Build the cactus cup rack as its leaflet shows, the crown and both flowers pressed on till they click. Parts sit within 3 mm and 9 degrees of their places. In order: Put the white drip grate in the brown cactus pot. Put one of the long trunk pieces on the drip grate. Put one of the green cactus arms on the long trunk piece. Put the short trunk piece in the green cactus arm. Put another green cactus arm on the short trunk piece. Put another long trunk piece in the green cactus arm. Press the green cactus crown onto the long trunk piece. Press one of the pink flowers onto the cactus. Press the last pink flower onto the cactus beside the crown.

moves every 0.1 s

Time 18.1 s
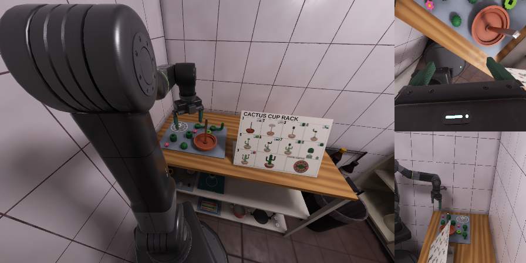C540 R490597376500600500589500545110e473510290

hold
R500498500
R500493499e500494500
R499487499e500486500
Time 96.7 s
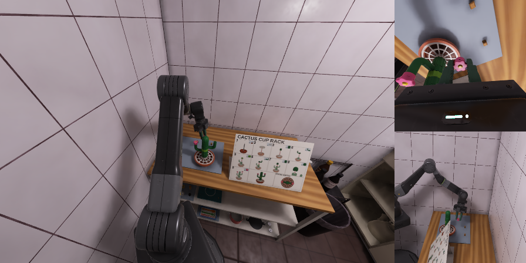C540 R513660422520597486556500583026e479548362

R526461488500488500500
R525461485501488501500
R522463481501488502500
R515466473501488503500
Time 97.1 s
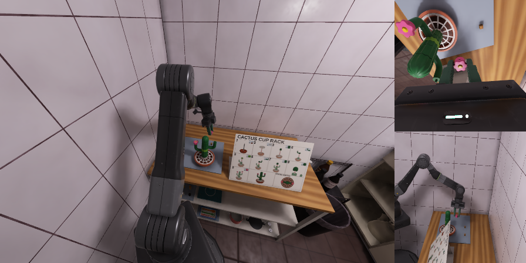C540 R523643415520598491539500592026e483536350

R509470467501489503500
R501480464501492503500
R495490464501494502500
R493499473500496501500
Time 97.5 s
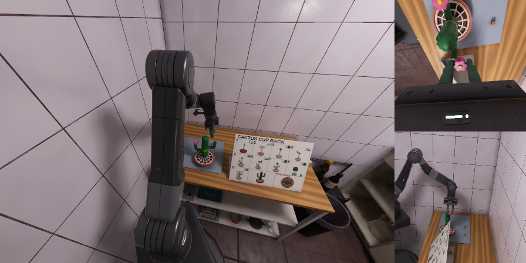C540 R523636401517598495528500596026e484525336

R494503483
R496503492
hold
hold
hold
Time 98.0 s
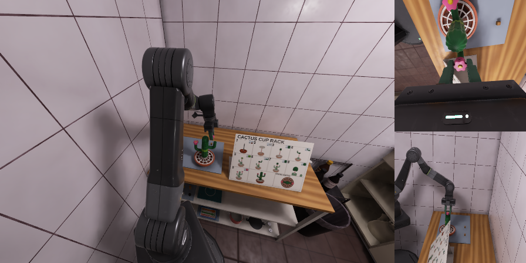C540 R522637398517598495527500596026e483524333

hold
R510502495501500500500
R519506492
R514507494
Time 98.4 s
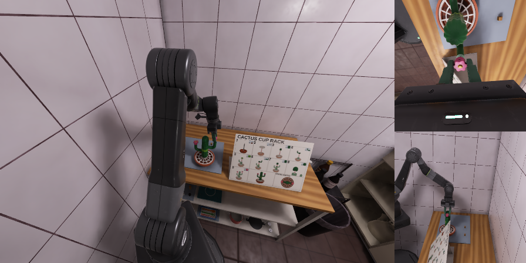C540 R527639396517599495528500596026e485524333

R504507498
R499506499
R499505499
R499504499
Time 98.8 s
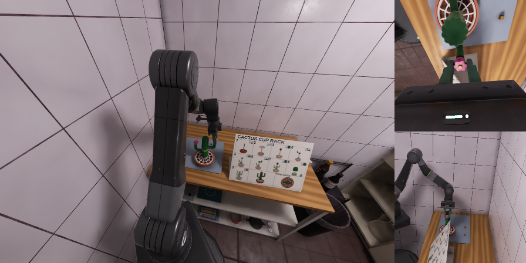C540 R527642396517598495527500596026e486525335

R499505499
R498505499
R498506499
R497507499
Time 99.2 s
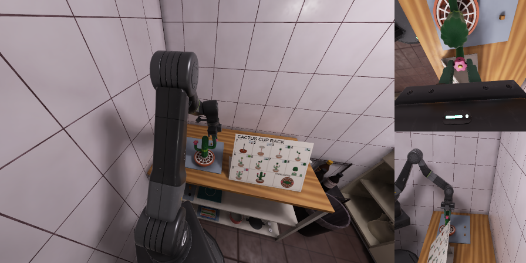C540 R527644396518598496527499596026e486526336

R495508499
R494508500
R495507500500500502500
R497503499
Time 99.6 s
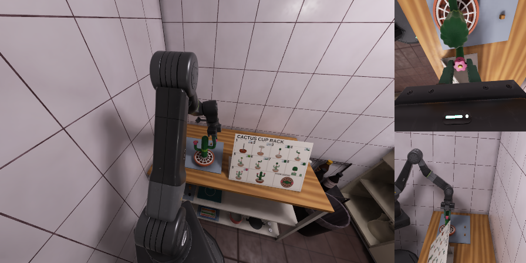C540 R527644397518598496528499596026e486526337

R499498499
R499497499
hold
hold
R499498499500500500520
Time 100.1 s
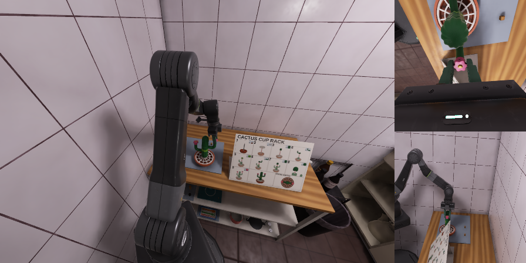C540 R527643396517598496528500596026e486526335

hold
hold
hold
hold
hold
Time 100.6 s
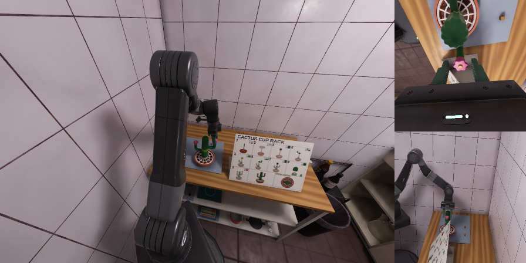C540 R527643396517598496527500596046e486526335

R499494499
R497484499
R495472500
R493462500
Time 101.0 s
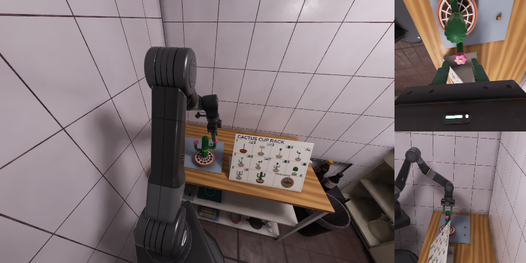C540 R526635396517598496528500596046e485523332

R492457501
R492456501
R494462500
R495470500
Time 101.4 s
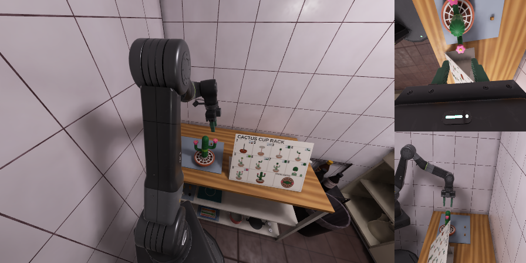C540 R523617397517598496527499596046e482519323

R496481500
hold
R499499499
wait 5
R500500499
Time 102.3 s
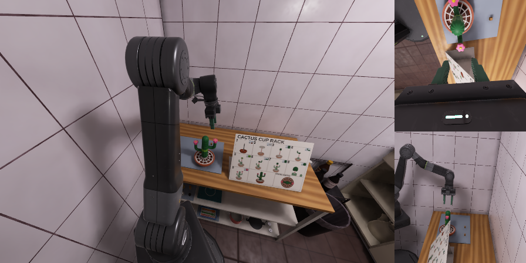C540 R522614397517598496527500596046e481518322

hold
hold
hold
hold
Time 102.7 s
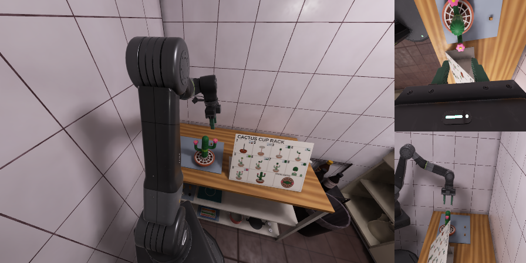C540 R523614397517598496527500596046e481518322

hold
hold
hold
hold
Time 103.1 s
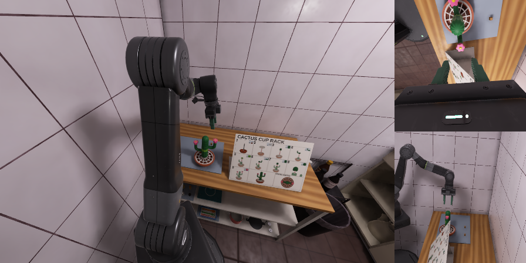C540 R523614397517598496527500596046e481518322

done
